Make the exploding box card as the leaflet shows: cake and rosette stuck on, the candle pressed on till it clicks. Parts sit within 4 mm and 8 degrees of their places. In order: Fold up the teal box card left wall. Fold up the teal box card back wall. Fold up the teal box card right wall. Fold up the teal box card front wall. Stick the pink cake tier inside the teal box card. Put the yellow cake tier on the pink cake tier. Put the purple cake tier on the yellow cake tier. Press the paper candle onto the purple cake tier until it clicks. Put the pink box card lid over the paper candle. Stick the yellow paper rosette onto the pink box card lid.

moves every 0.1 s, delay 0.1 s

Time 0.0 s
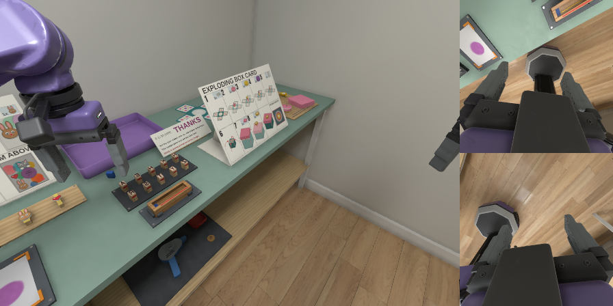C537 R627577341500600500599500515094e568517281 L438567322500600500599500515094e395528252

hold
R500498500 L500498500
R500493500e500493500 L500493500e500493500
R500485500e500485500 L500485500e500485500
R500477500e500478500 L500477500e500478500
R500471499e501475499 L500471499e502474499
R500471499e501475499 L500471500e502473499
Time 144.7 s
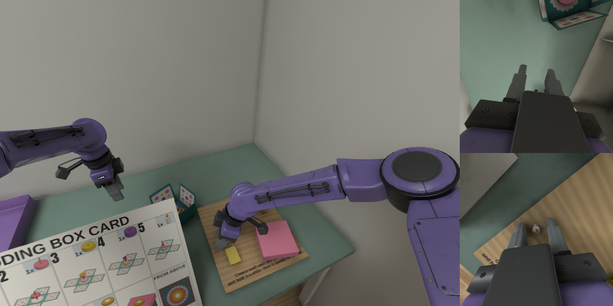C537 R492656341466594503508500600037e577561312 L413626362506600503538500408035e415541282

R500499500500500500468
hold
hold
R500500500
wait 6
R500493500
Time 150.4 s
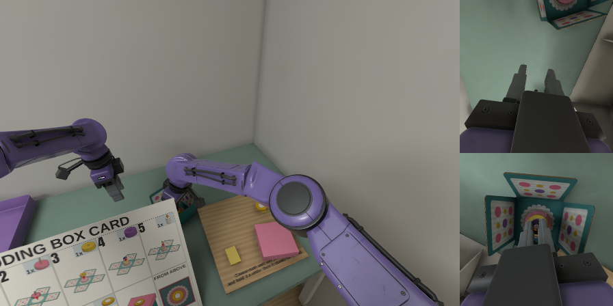C537 R451648368469594515543500590011e531574309 L413626362506600503538500408035e415542282

hold
R500502500500500500511
hold
hold
hold
hold
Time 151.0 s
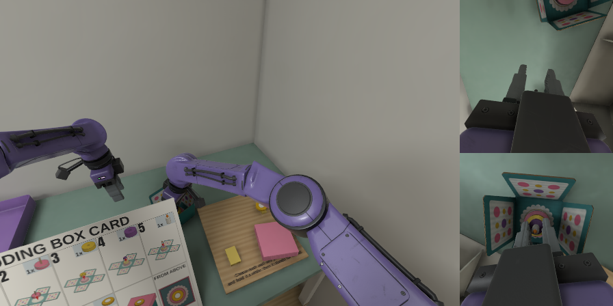C537 R451648368469594515543500590022e531574310 L413626362506600503538500408035e415542282

hold
R500498500
R500492500
R500481500
R500468500
R500461499
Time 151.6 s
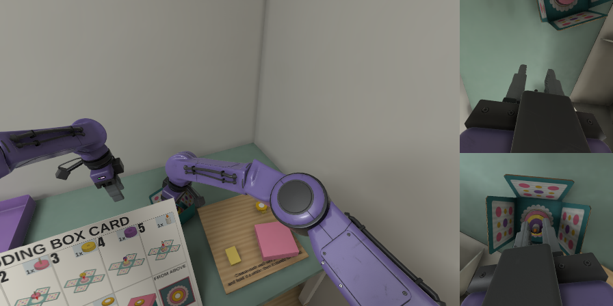C537 R451644368469594515543500590022e532570309 L413626362506600503538500408035e415542282

R500463499
R500474499
R500487500
hold
hold
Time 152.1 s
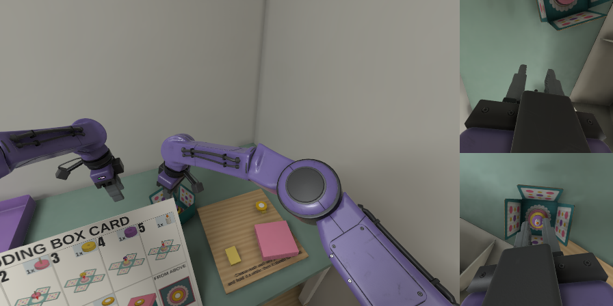C537 R451632368469594515543500590022e533565309 L413626362506600503538500408035e415542282

hold
R513497500500492500540e516500506 L509503503502506495536
R528494501500482500540 L519506506503512490500
R548494504500473500527 L528508509504517486500
R558498504500469500500 L531509509504518484500
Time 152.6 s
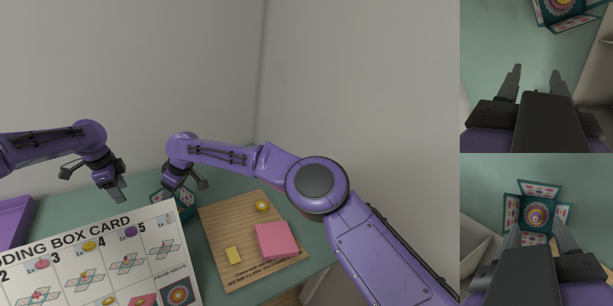C537 R457630368467594511530500595062e543564312 L418627363514599504529500404071e413545283

R553504504500470500500 L525511507503517485500
R539508501499475500500 L517512504502515487500
R521507500499485499500 L508508502502509492500
L502504501501504496500
hold
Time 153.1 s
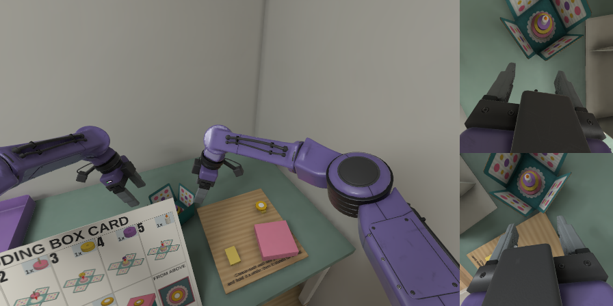C537 R475632369466594498494500600070e555566314 L426632366533594502508500400071e409552285

R501500499500500500500
L501500499
hold
hold
R497512500 L502512500
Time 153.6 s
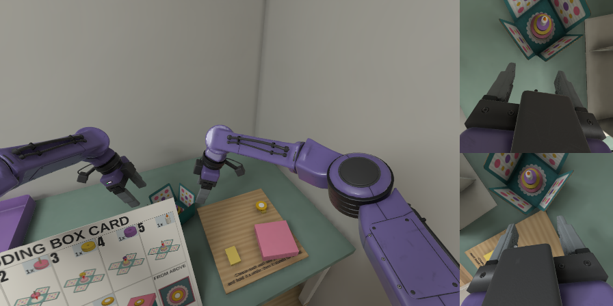C537 R476632369466594498493500600070e555566314 L426632366534594503507500400071e408553285

R495523499500501500500e495514502 L504523501500501500500
R490528498e490517502 L509528501
R486523499e487514500 L513523502
R481514498e482512499 L518513501
R478506497 L522506500
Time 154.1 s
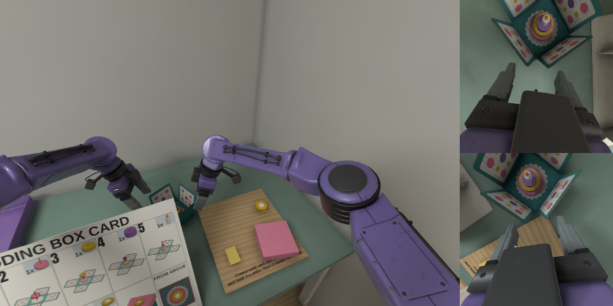C537 R472641368466594498494500600070e550573314 L430642366534594502506500400071e411557287

R478501498 L522500500
R479499499 L520500501
R484500499 L516500501
R488500499 L512500501
R493500499 L507500500
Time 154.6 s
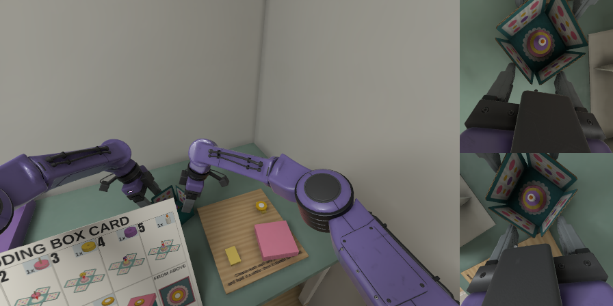C537 R463642368466594498494500600070e542575313 L438642367534594502506500400071e414557289

R498499500 L502499500
R507498500 L493499499
R516496501 L485496499
R520489501 L480489499
R520482501 L481481499
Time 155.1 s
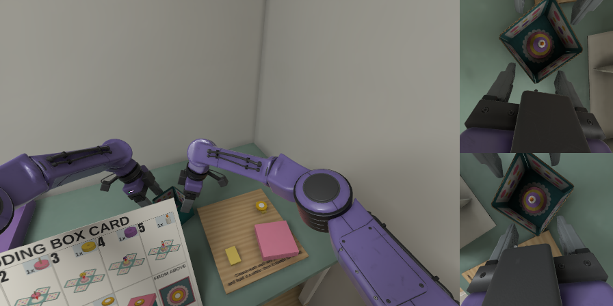C537 R464642368466594498494500600070e544574313 L438642366534594502506500400071e414556288

R516478501 L484478499
R512480500 L488480499
R507488500 L493488499
R503495500
hold
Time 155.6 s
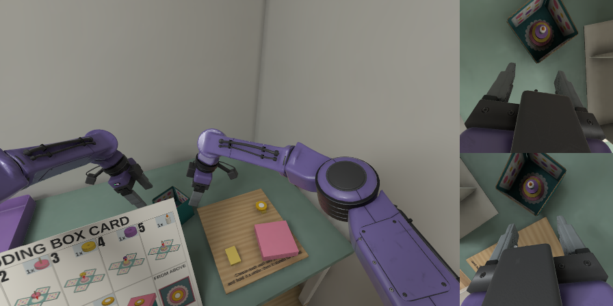C537 R470634368466594498494500600070e551568314 L431634366534594502506500400071e410553286

L500500500
hold
hold
hold
B500500496
B500500483
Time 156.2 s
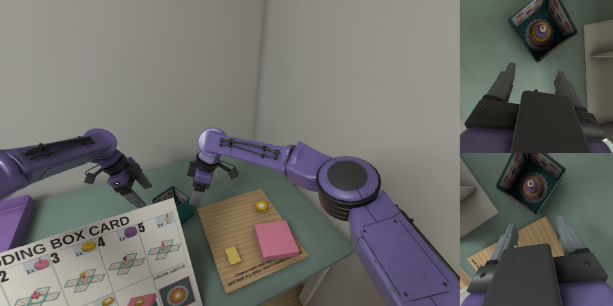C537 R471634368466594498494500600070e551568314 L431633366534594502506500400071e410553286

B500500466
R503500501 L503500501500501500500 B500500450
B500500439
L503499501 B500500434
R501499500500501500500 B500500435
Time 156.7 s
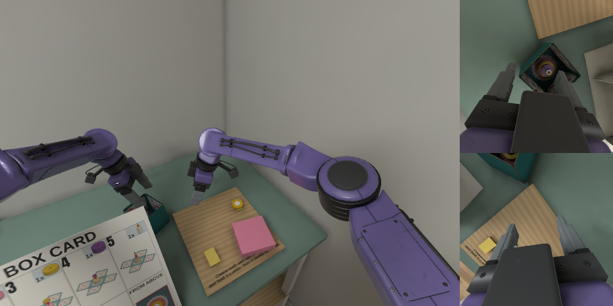C537 R471634368466594498494500600070e549568315 L431634366534594502505500400071e409553283

R500499499 B500500441
B500500451
R499500499 L499500499 B500500466
B500500484
R497500499500499500500 L497500499
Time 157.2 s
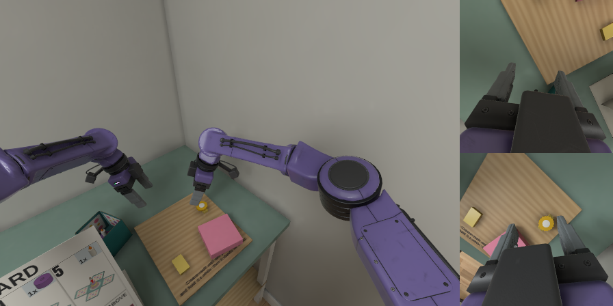C537 R471633368466594498495500600070e551568314 L431633366534594502505500400071e410553286

hold
L498500499
hold
hold
R512500496498508499460 L509493494500497501460
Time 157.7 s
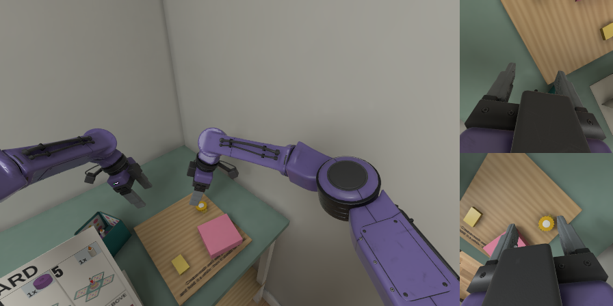C537 R471634368466594498494500600070e551568314 L431633366534594502505500400071e410553286

R524501491496516497460 L519488486500494502460
R538501486494524497460 L535488474499491503460
R546500484493528497470 L548492465499488503465
R550501483492530497500 L555497460499487504500
R549501483491531497500e540477488 L556499459498487504500
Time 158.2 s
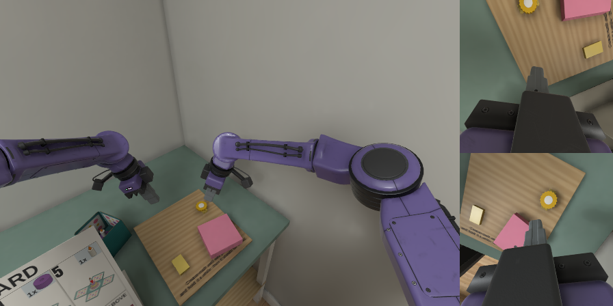C537 R485634364469595501525507596000e563560313 L444630357530595506518500402000e413541281

R548502482491531498500e539480487 L555501458498487504500
R547503483491531499500e537482485 L554504459498487503500
R541509485491531500500e529487487 L549517463498486503500
R533516488491530500500 L540531470497486503500
R520523493492526501500 L524537481497488503500
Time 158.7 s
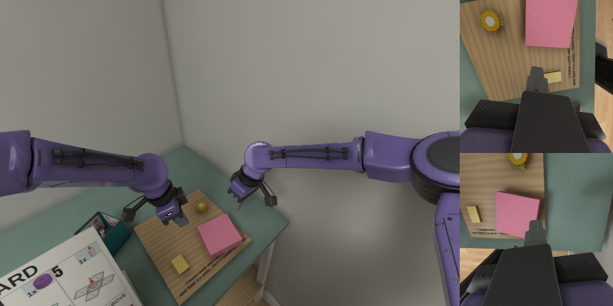C537 R505636357472596503569518571000e580551308 L469633339522597509539499408000e430526274

R509524497493521501500 L511533492498492502500
R503517499496513500500 L502521498
R500508500 L500509500500498500500
R500501500500501500500
hold
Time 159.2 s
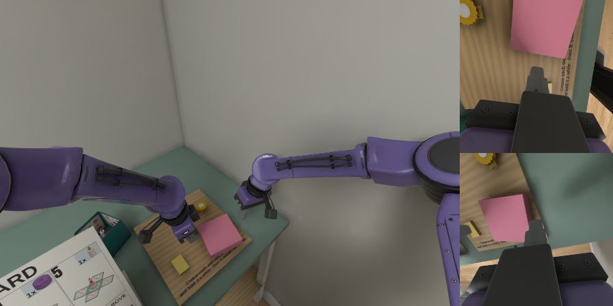C537 R510644355472596503583523550000e582551306 L474644335519598509548498413000e440529277

hold
L500500500
hold
R499505499 L500505500
R497514498 L502514501
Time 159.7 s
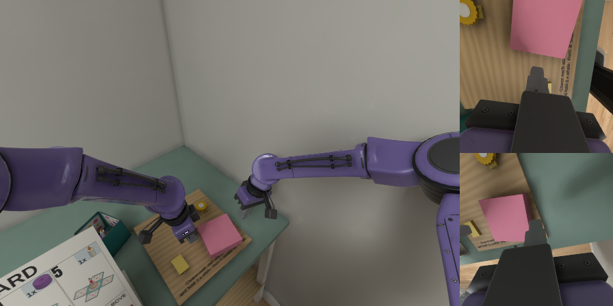C537 R510644355472596503583523550000e582551307 L474644335519598509549499413000e440529277

R495523497 L503523502500501500500
R494527498 L503527503
R495525498 L503525503
R496520497e495510505 L503520502
R497512497e498509504 L504512502
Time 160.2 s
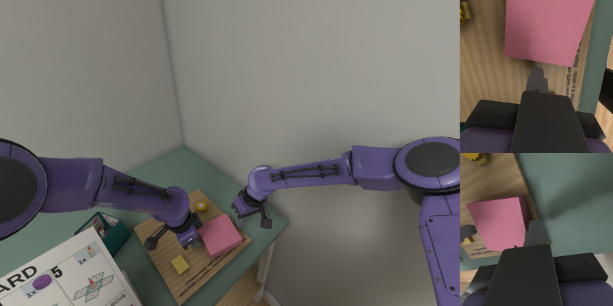C537 R507654354472596502583523550000e579555309 L475655336519598508548498412000e441535282

R496506497e498504502 L505506501
R496502498 L505501502
R495500497 L505500503
R496499497
L502500501
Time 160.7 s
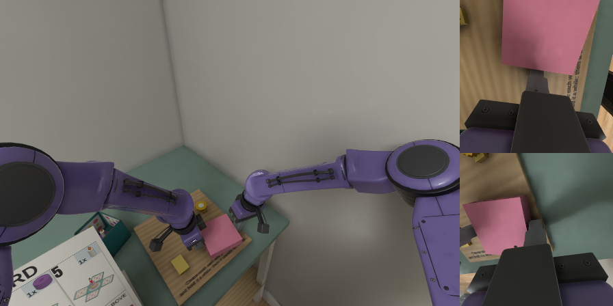C537 R506657353472596503583523550000e577556310 L477657337519598509548499412000e443538284

R498500499
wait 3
R498497499 L501497500
R498494499 L502494500
R498487499 L502487500
R499480498 L502480501
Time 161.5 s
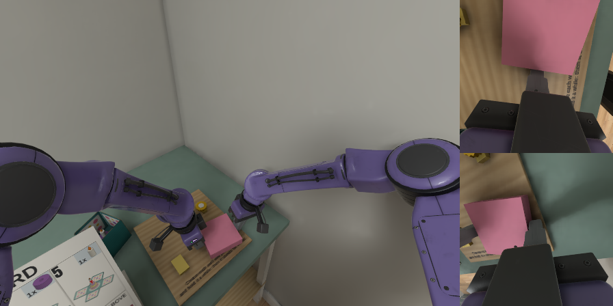C537 R505656353472596503583523550000e577556310 L477656337519598509548499412000e443538284

R499472498 L501471501
R498465498 L501464500
R498455499e509482489 L501455500
R498447499e511480487 L501448500
R499443499e511480486 L502443501
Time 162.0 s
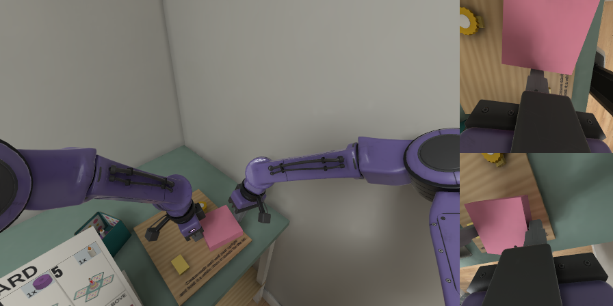C537 R505643353472596503583522550000e579549307 L477643337519598509548499412000e442530278

R499442498e508479486 L502441500
R498441499e506481486 L501441500
R498441500e503481486 L501441502
R495443505e498485490 L498443506
R492446511e490488495 L495446513
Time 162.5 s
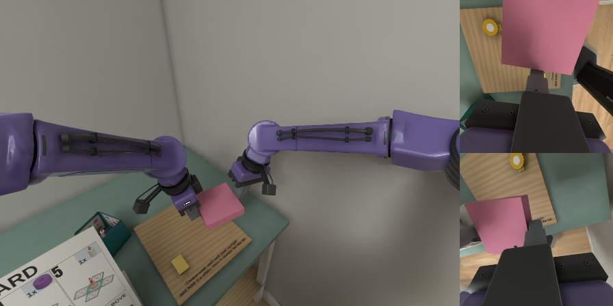C537 R505616353472596503583522550000e583539300 L477617337519598509548499412000e439519266

R485456523499503501500e479494503 L487457527500503499500
R481469532499505501500e469501510 L481469539500505499500
R479484534499505501500e467507513 L479483541500505499500
R481493529500504501500e472509512 L482493535500504499500
R488498517500502501500 L490498521
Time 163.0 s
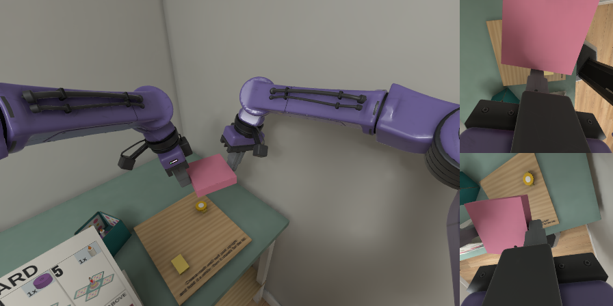C537 R500598364472596504586523546000e573537301 L471598349519598508544498410000e435521268

hold
L502499501501500500500
L502499500
hold
hold
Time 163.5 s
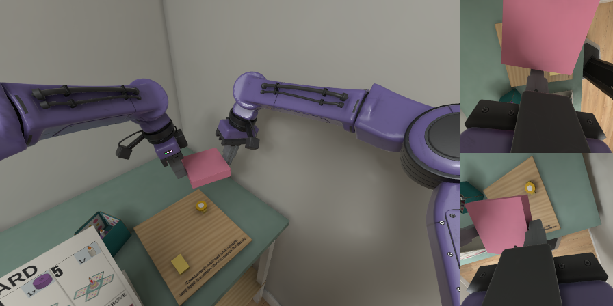C537 R497597368472596505587523545000e569539303 L468598354519598507542499409000e434524272

hold
hold
B500500503
B500500506
B500500509
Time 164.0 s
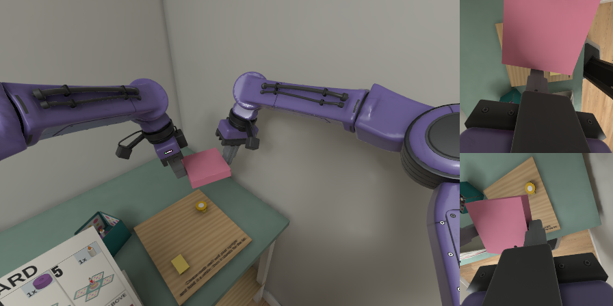C537 R497598368472596505587523545000e569539303 L468598354519598507542499409000e434524272

B500500510
B500500512
B500500514
B500500516
B500500517
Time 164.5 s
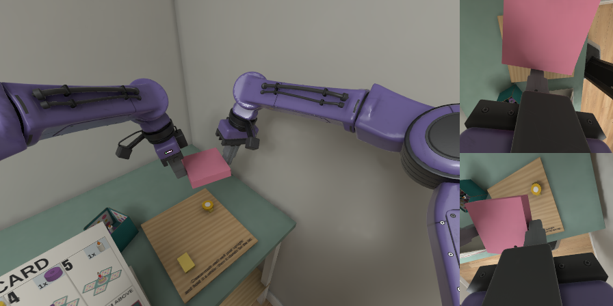C537 R497598368472596505587523545000e568539304 L468598354519598507542499409000e434524272

B500500517
B500500517
B500500516
B500500516
B500500514
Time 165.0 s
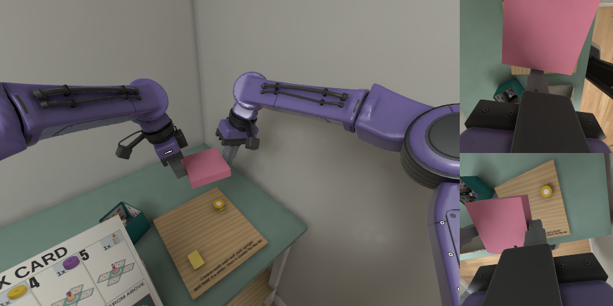C537 R497598368472596505587523545000e568539304 L468598354519598507542499409000e434524272

B500500513
B500500511
B500500509
B500500506
hold
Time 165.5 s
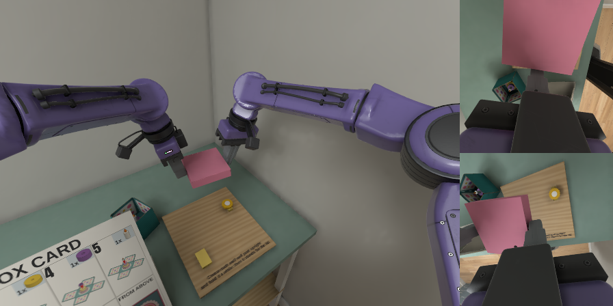C537 R497598368472596505587523545000e569539303 L468598354519598507542499409000e434524272

B500500501
B500500502
B500500504
B500500507
B500500510
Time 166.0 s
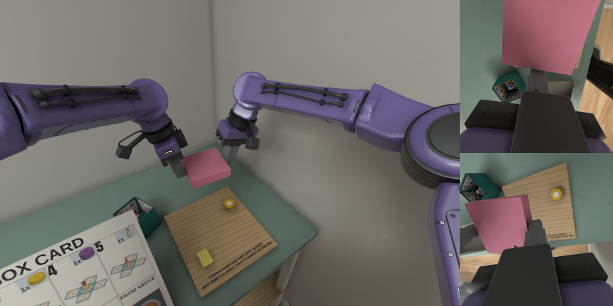C537 R497598368472596505587523545000e568539303 L468598354519598507542499409000e434524272

B500500512
B500500514
B500500515
B500500516
B500500516
